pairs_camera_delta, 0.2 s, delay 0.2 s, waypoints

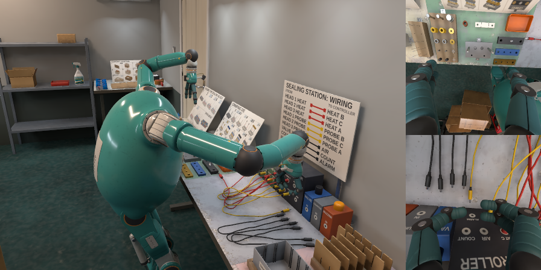R 341 229 1241, -6 90 43, -48 -41 78, 22, tips 0 -20 129, 12 19 131, -12 19 131. L -64 -204 1725, -1 94 34, 31 33 -89, 126, tips 0 75 145, 12 -74 147, -12 -74 147. Base. Camera 733, 1 -94 -34

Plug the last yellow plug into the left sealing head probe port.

R: position x=-1 y=+57 z=+20 rotation rx=-2.2 ry=-1.7 rz=-1.8 grip=-1 thumb thumb_x=+0 thumb_y=-1 thumb_z=+1 index index_x=+0 index_y=+0 index_z=+0 middle middle_x=+0 middle_y=+0 middle_z=+0 | L: position x=+0 y=+0 z=+0 rotation rx=+0.1 ry=+0.1 rz=-0.3 | base forward=+0 left=+0 turn_left=+0.0
